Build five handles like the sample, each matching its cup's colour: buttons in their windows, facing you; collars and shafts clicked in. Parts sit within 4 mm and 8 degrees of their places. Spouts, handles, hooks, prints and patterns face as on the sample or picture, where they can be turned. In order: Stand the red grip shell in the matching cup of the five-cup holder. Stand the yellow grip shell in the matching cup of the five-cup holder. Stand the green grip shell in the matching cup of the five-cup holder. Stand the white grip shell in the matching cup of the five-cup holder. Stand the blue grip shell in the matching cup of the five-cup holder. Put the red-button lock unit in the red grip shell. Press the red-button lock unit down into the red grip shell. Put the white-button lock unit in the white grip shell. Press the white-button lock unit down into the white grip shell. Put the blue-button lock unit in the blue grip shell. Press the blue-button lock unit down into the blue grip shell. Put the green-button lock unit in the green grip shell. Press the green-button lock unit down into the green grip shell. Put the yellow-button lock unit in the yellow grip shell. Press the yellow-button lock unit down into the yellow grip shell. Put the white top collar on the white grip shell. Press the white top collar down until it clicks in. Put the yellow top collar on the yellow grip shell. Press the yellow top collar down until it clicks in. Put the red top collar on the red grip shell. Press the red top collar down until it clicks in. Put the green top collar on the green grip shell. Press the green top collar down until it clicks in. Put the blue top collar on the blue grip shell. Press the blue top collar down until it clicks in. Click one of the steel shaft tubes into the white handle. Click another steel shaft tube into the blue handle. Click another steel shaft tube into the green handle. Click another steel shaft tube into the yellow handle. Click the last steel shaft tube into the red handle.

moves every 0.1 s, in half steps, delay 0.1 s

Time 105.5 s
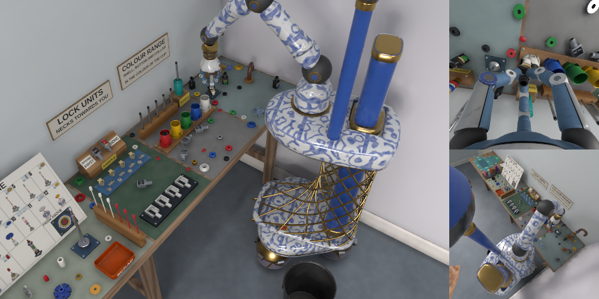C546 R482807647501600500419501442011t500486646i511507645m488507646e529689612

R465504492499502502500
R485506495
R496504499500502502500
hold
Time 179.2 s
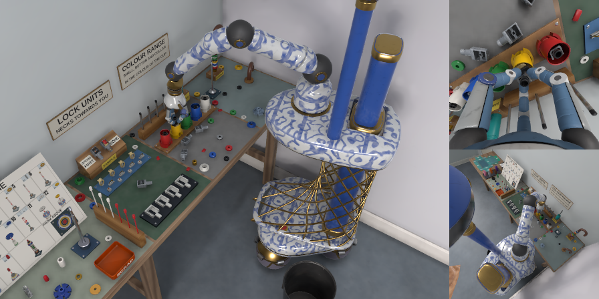C546 R448819602493600499400493507012t500486646i512507645m487506645e513706585

hold
Rt500503499i499499499m503498499
Rt500499500i499500500m501500500
Ri501501500m499500500
Rt500498500i502501500m498501500
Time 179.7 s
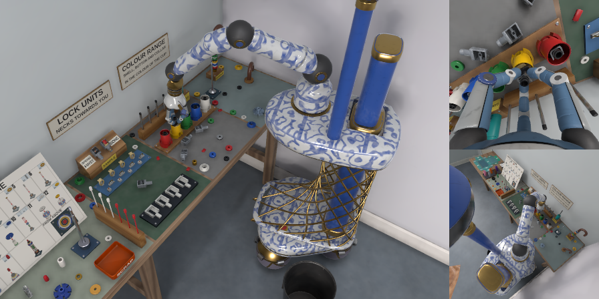C546 R448819602493600499400493507013t500485646i512507646m487507646e513706585

Rt500498500i502501500m498501500
Rt500497500i503502500m497501500
Rt500492500i508505500m492504500
Rt500492501i508505501m493504501
Rm495504501
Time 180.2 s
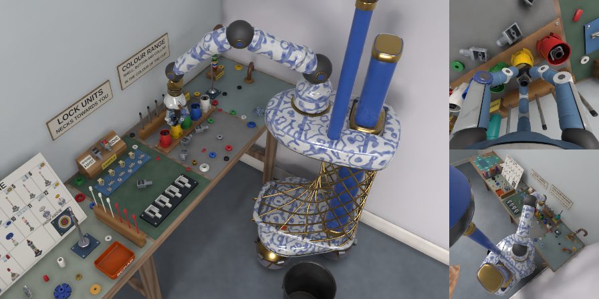C546 R448819602493600499400493507029t500477646i519511646m480511646e513706585

hold
Rt500499500m499501500
Rt500499500i501500500m499501500
hold
Ri501500500
R500498500
R500496500
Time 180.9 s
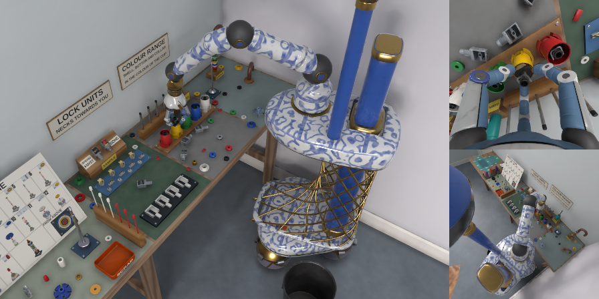C546 R448819602493600499400493507036t500474647i522513646m478513647e513706585

hold
hold
hold
R500490500e502498491
R500482502
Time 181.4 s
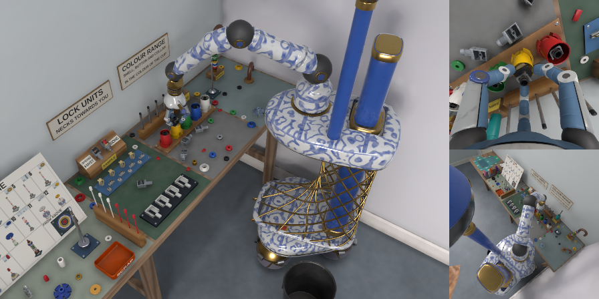C546 R448819602493600499400493507036t500474647i523513646m478513647e513706585

R500474500
R500470502
R500474500
R500480500
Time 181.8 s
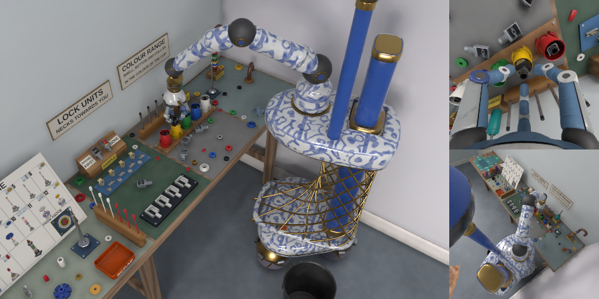C546 R448813602493600499400493507036t500474647i523513646m478513647e516702584

R500488500
hold
hold
Rt500504500i498499500m502498500
Rt500506500i496498500m504497500
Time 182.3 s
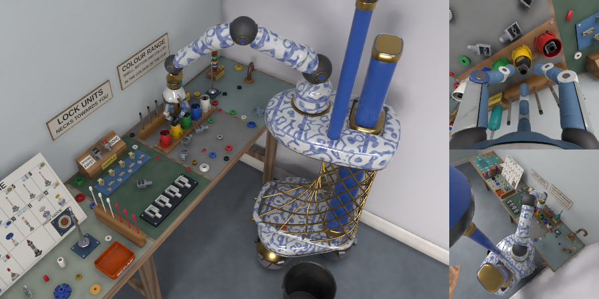C546 R448811602493600499400493507036t500474647i523513646m478513647e516702584

Rt500506500i496498500
Rt500506500i496498500m505498500
Rt500506500i496498500m505498500
Rt500506500i496498500m505498500
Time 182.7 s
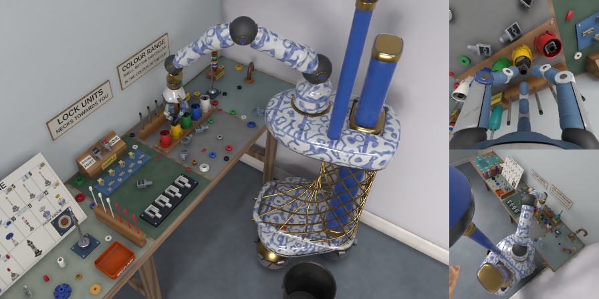C546 R448811602493600499400493507024t500482647i518511647m482510647e516702584

Rt500506500i496498500m505497500
Rt500506500i496497500m505497500
Rt500506500i496497500m505497500
Rt500506500i496497500m505497500
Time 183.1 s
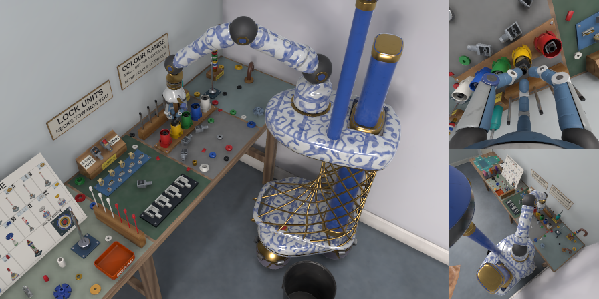C546 R448811602493600499400493507011t500490647i514508647m488507647e516702584

Rt500505500i495498500m505497500
Ri495498500m505497500
Rt500502499i495498500m505497499
Rt500502499i495497500
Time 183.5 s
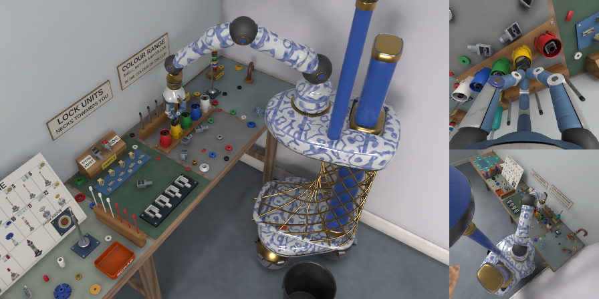C546 R448811602493600499400493507001t500494648i509505647m492505648e516702584

Rt500503499i498498499
Rt500506497i495497496m507496496
Ri495497496
Rm507495496
R500502500
R500508500
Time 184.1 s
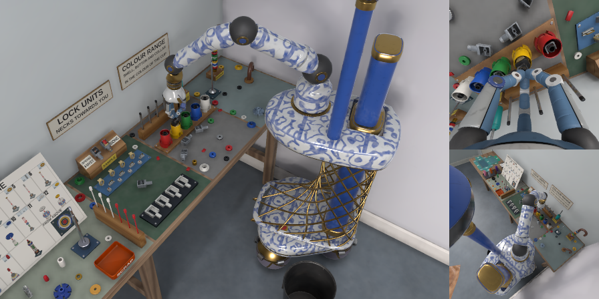C546 R448811602493600499400493507000t500495647i508505647m494505648e516702584

R500514500
R500518500t500504498m506496497
R500520500t500505498
R500522500
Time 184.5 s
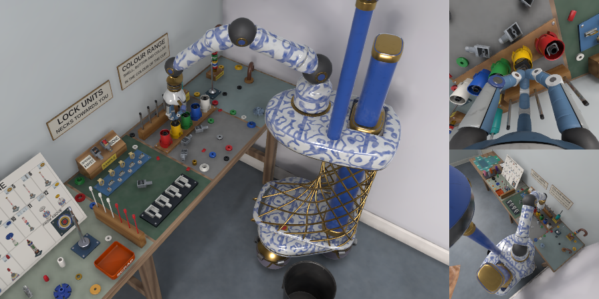C546 R448815602493600499400493507000t500494647i508505647m494505648e515704584

R500522500m506495496
R500520500
R500518500
R500516502
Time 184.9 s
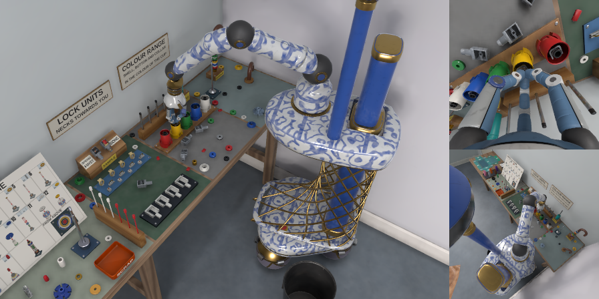C546 R448819602493600499400493507000t500495647i508505647m494505648e514706584

R500516502
R500514500
hold
R500512500m506495497
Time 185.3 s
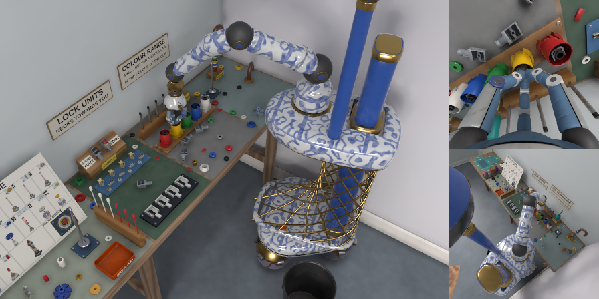C546 R448820602493600499400493507000t500496647i507505647m494505647e513707585

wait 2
R500502500t500502498i496497498m505496497
R500494500t500496499i501500499m499499498
R500490500t500489500i507503500m492503499
R502486500500498500500t500488500i509505500m490505500
R502486500
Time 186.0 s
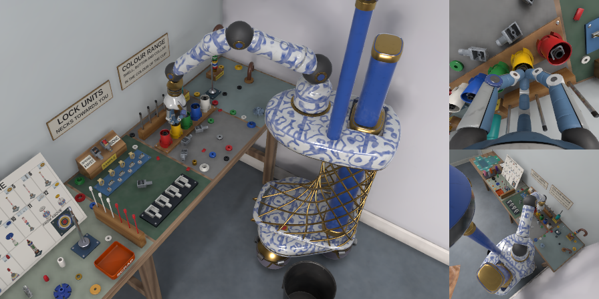C546 R448819602493600499400493507004t500491646i509505646m492505646e513706585

R500488500
R500496500t500498500
R500504500
hold
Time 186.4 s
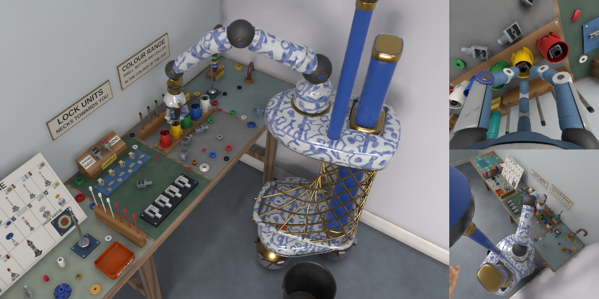C546 R448817602493600499400493506022t500481647i516510647m484510647e514705585

hold
hold
Rt500497501i503501501m497501501
Rt500482505i515509505m485509505
Rt500460505i535520505m465520505
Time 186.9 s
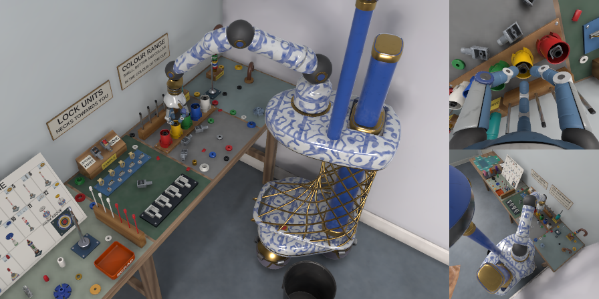C546 R448818602493600499400493506026t500479648i518511647m482511648e514705585

Rt500449500i545526500m454526499
Rt500458495i539523495m461522495
Rt500476494
Rt500489496m490506496
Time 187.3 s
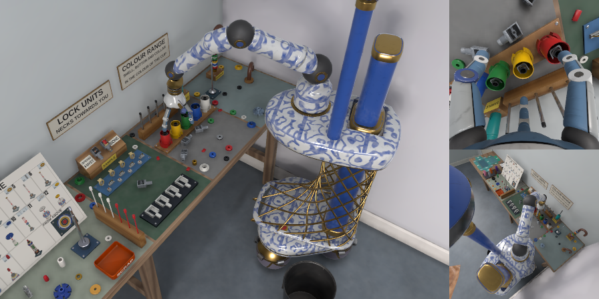C546 R448818602493600499400493506140t500422648i567539648m432539648e514705585

hold
Rt500498500
Rt500506501i498499500m502499500
R503500495t500516501i493496500m507496500
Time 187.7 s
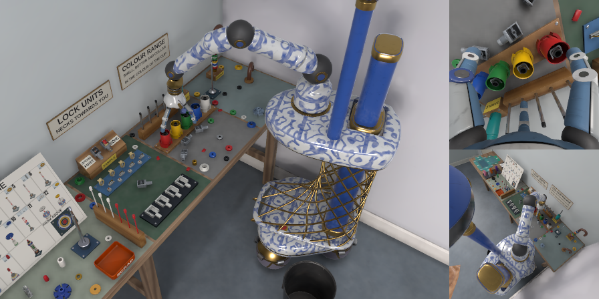C546 R448818602493600499400493506142t500417646i571541647m429541647e514705585

R509502486500502500500t500512500i491494500m510494500
R521504466500508500500t500508499i491495499m510495499
R535506448501514498500t500505499i492495499m509495499
R546508433501518496500i491495500m510494500
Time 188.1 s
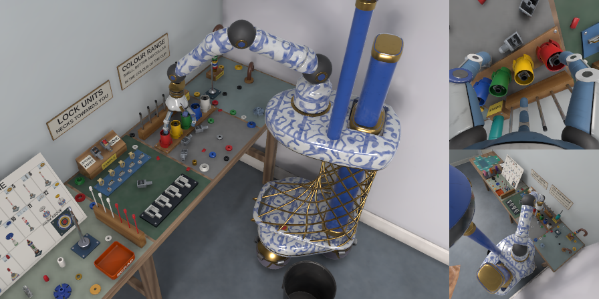C546 R452819595494600500401494511117t500433647i558534647m443533646e516703580

R550510426499520496500t500505500i490494500m511494500
R552510424499520496500t500506500i490494500m511494500
R554510423499520496500t500507500i490494500m511494500
R553512421499520496500t500508500i490494500m511494499e527494440
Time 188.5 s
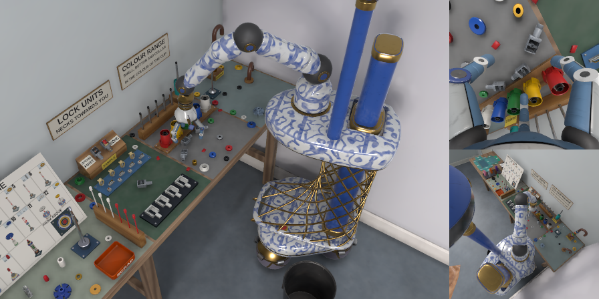C546 R463821579496600500404496526094t500441647i546527647m455526646e521700569

R554516423499520496500t500508500i490494497m510494495
R552522424499520496500t500508500i490494493m510494491
R549528429499518496500t500508500i490494489m510494488
R543534438499516496500t500510498i495497493m504498494
